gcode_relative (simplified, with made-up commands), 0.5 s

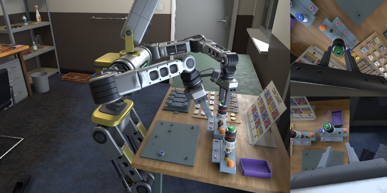R 448 -252 279, 45 12 -88, 26 -97 0, 38. L 509 42 190, 0 0 -100, -54 84 0, 37. Base. Camera 472 -1044 703, -29 86 -43, 95 32 -2

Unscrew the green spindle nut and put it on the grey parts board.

T2 G91 G1 X0.1 Y0.1 Z-0.5 A-0.1 B-0.1 C-25.1 S23.7
